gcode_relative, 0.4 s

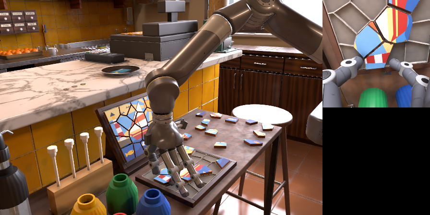R 472 475 42, 0 0 -100, -99 16 0, 54, tips 0 -40 176, 30 122 160, 0 38 178, -30 122 160. Base. Camera -15 1039 517, 62 -71 -33, -76 -65 -3

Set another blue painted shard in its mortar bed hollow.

G91 G1 X0.9 Y-7.5 Z16.1 A0.0 B0.0 C-1.0 S57.8
M100 (thumb) 0.0 -1.6 -0.1
M100 (index) 0.0 0.1 0.1
M100 (middle) 0.0 1.3 0.0
M100 (ring) 0.0 1.3 -1.6
